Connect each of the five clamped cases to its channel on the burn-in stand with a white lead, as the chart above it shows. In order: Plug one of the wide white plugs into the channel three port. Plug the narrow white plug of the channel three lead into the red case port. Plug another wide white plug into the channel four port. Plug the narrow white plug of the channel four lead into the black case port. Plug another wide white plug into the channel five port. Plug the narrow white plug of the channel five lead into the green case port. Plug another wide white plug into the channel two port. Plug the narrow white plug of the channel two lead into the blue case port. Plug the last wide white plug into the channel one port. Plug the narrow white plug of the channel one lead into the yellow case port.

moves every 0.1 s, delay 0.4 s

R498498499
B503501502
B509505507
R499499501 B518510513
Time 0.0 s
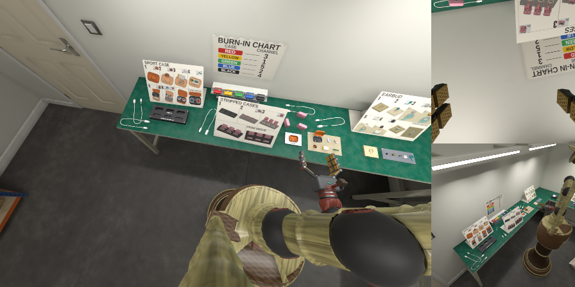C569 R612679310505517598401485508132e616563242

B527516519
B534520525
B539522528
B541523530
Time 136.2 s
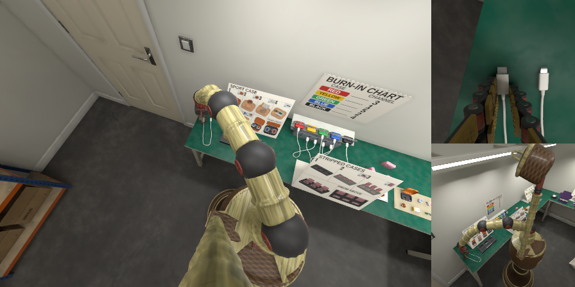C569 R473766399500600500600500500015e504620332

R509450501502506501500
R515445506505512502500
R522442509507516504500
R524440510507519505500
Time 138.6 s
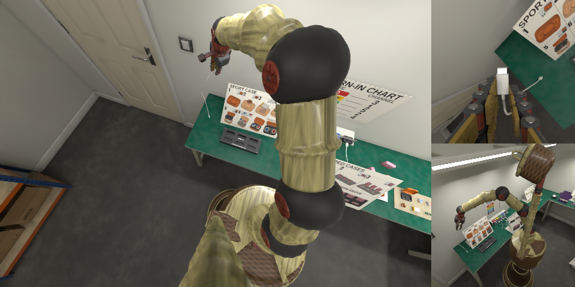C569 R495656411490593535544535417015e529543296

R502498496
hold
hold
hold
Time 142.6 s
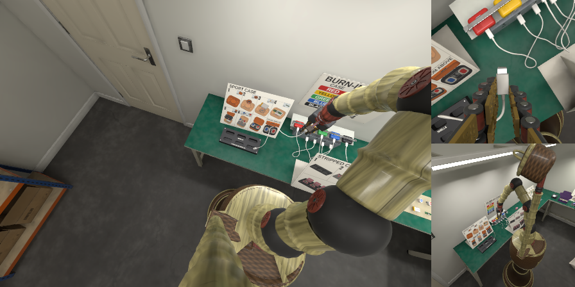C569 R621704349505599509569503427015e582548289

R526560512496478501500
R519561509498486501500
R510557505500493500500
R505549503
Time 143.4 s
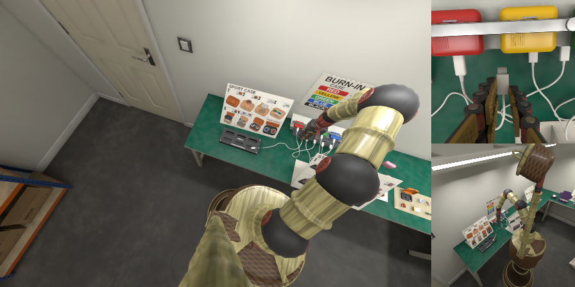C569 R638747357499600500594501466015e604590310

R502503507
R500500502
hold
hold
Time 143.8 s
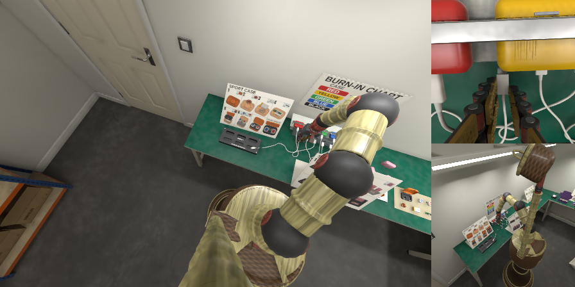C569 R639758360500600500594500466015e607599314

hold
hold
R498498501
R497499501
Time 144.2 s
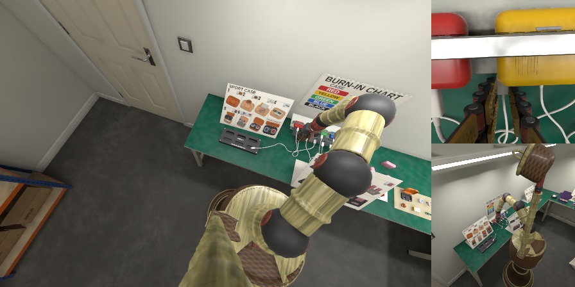C569 R640758360500600500594500466015e607600314

hold
hold
R499498500
hold
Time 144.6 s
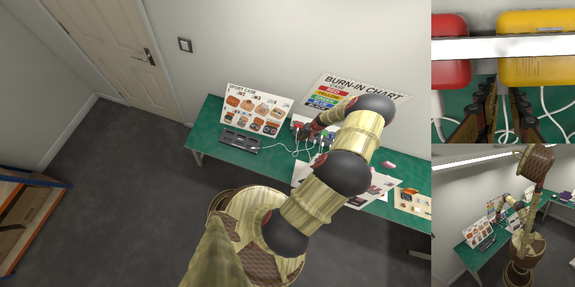C569 R639759361500600500594500466015e606600314

hold
R500498500
R500498501
R501498503
R501498504
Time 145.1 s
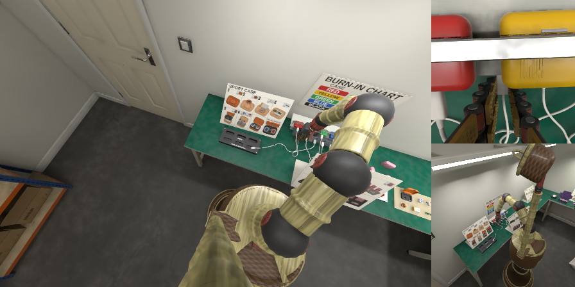C569 R639759361500600500594500466015e606600314

R501497504
R501497505
R502497506
R502496507
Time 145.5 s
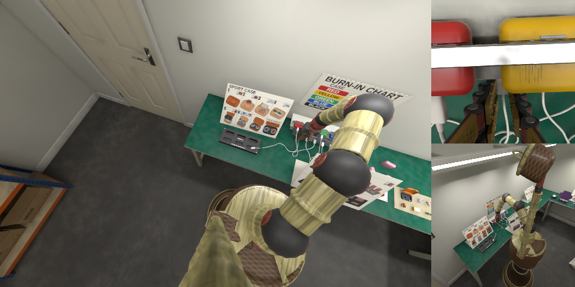C569 R640759362500600500594500466015e606601315

R503496508
R503495509501500499500
R504495510
R503495509
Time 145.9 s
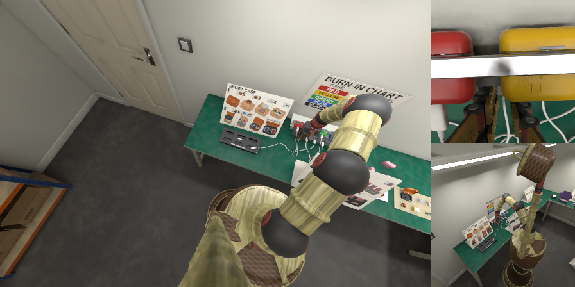C569 R640759364499600499594501466015e607602316

R503495509
R503495508
R502496506
R501497502
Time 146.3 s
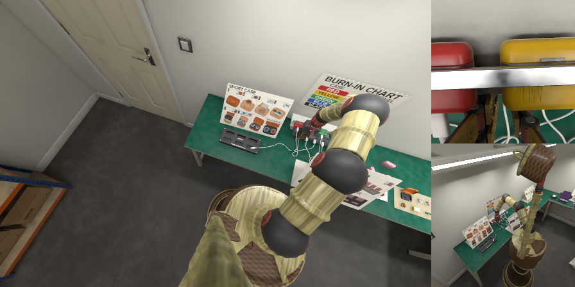C569 R641759365499600498594500465015e607603317

R500498500
R499498498
hold
hold
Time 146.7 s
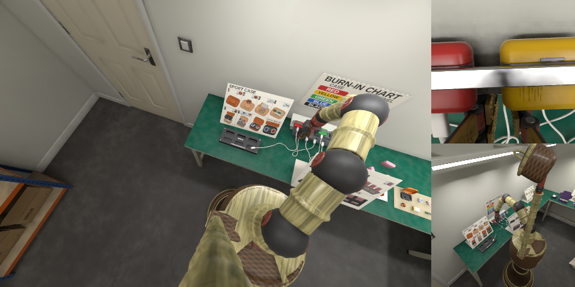C569 R641759365499600499594500465015e607603317

R499498498500500500511
hold
hold
hold
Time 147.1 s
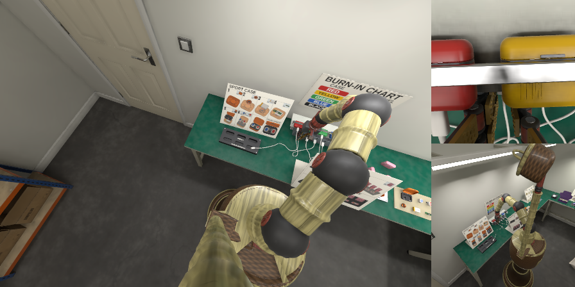C569 R640759364500600500594500465015e606602315

hold
hold
R499497500
R498487498
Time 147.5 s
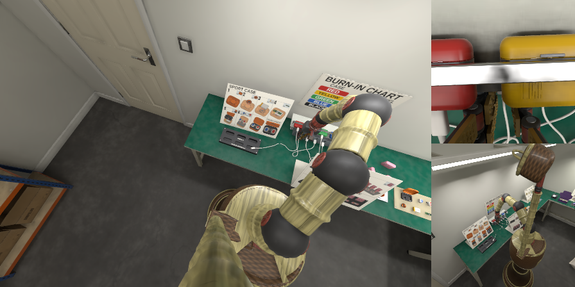C569 R640759364500600500594500465025e606602315

R498476495501498499500
R502469490504492497500
R506471484506485494500
R508472482508478491500
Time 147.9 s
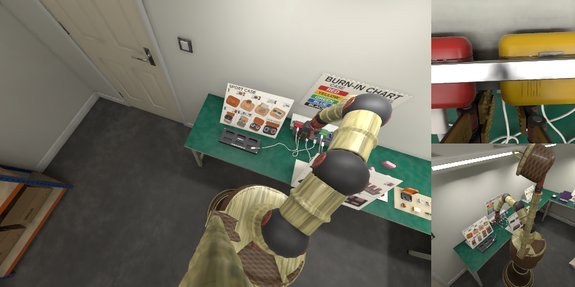C569 R640756363500600500594500466026e606601315

R504472482508473489524
R489471485506470490500
R471471488502468492500
R453474493499468494500
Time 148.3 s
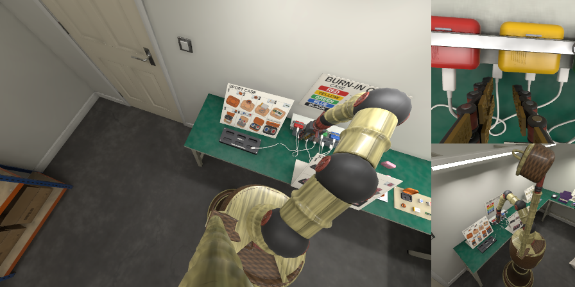C569 R643746359507599508598495484026e605587308

R442477495496468496500
R437484495495468497500
R437490494494468498500
R438498493493468500500
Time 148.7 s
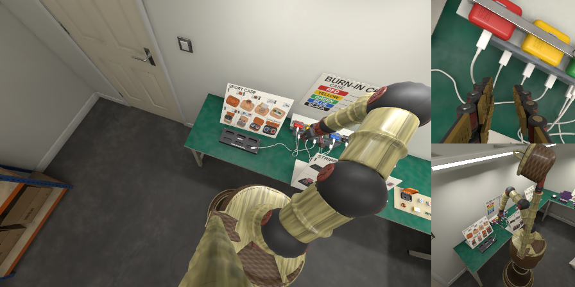C569 R630734354513597519593482531036e597573303

R439502493492468501500
R439505493492468501500
R439506493493467501500
R439506493493467501500
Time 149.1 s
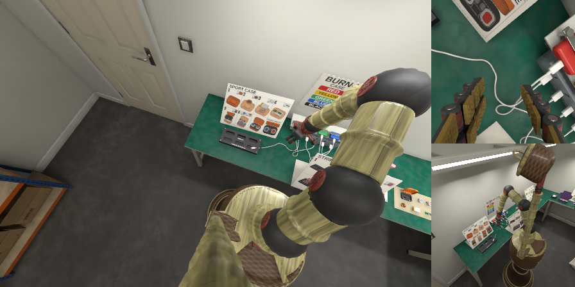C569 R609731352509598516573483566050e584566304

R440507492493468502500
R444511493493471502500
R451516493494474502500
R468520495496482502500
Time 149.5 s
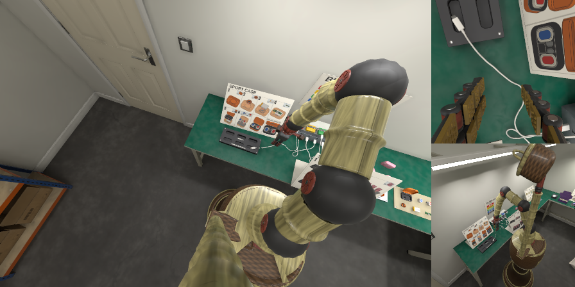C569 R581734348503600507530492595050e571566308

R485521497498491501500
R497515498
R500506498500500501500
hold
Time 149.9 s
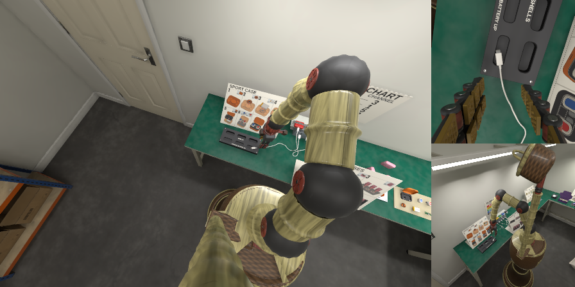C569 R566739346501600501501499600050e561570314

hold
hold
hold
hold
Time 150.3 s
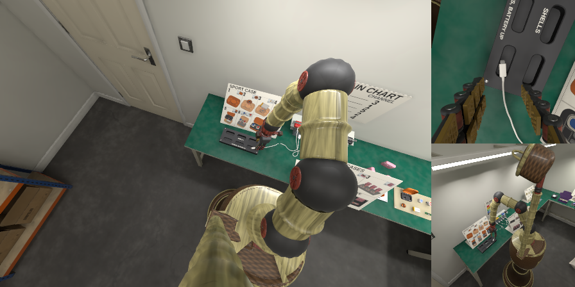C569 R564744346500600500498500600050e560573316

R502499499
hold
hold
hold
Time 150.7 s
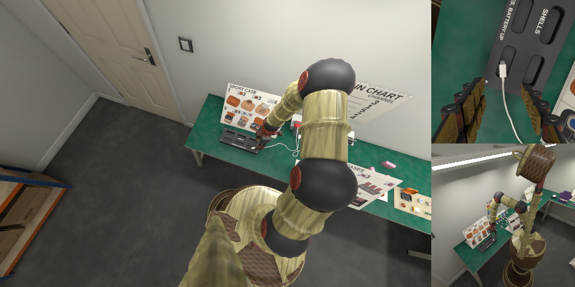C569 R564744346500600500499500600050e560573317

R505507499500499500471
R511516499
R513522498500498500500
R511521499
R507518498
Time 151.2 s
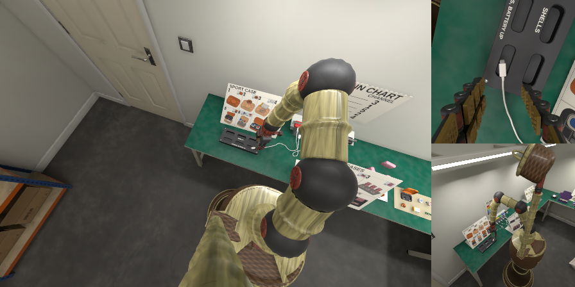C569 R565745346500600500498500600050e561574317

R504515498
R502512499
R501511498
R501506499
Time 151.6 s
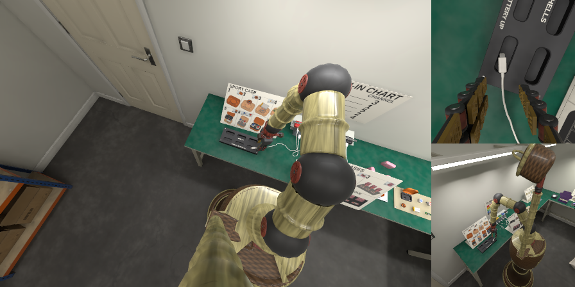C569 R569754345500600499496501600031e565583321

hold
hold
R500498498500499500479
hold
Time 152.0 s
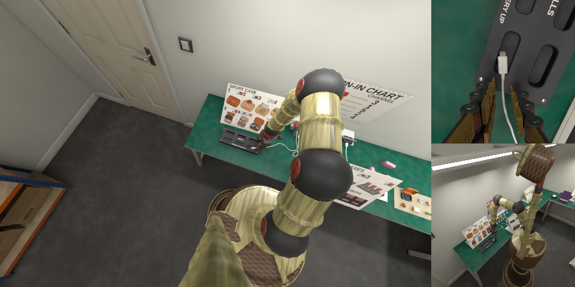C569 R570758346500600500496500600021e566587323

R500499499
hold
hold
hold
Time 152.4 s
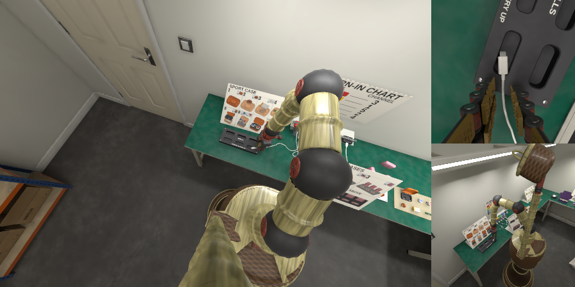C569 R569759346500600500495500600021e565587323

hold
hold
hold
hold
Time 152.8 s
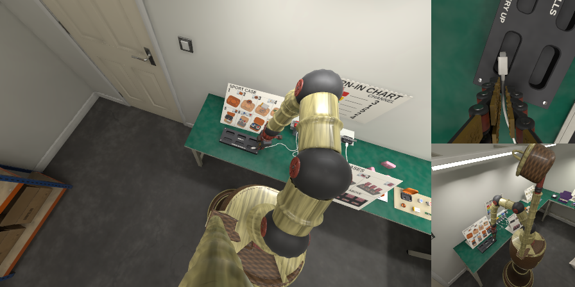C569 R569759346500600500495500600000e565587323

R501487498
R504477495500498500500
R513477487501492500500
R522487476500486500500
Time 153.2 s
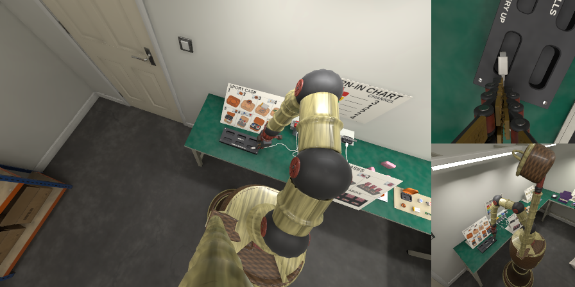C569 R569759346500600500495500600000e565587323

R529496470500482500500
R530501469500481500500
R526507473500484500500
R520512479500488500500
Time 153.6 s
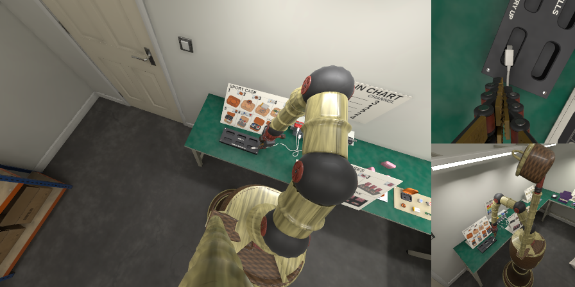C569 R574752341500600500486500599000e569580318

R513518486500493500500
R508522491500497500500
R504522495
R503518496500500500523
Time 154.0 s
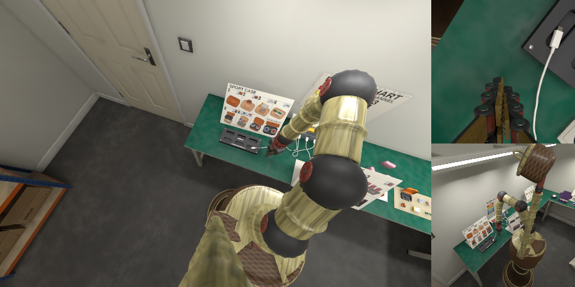C569 R585756330500600500463500593000e579582316

R502510498
Re506505513
Re505501512
Re505501513
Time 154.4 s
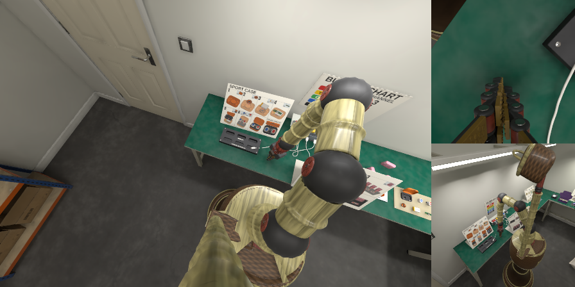C569 R587764328500600500461500592000e583590318

Re505501513
R500499499
Re506501513
R500497499500500500517
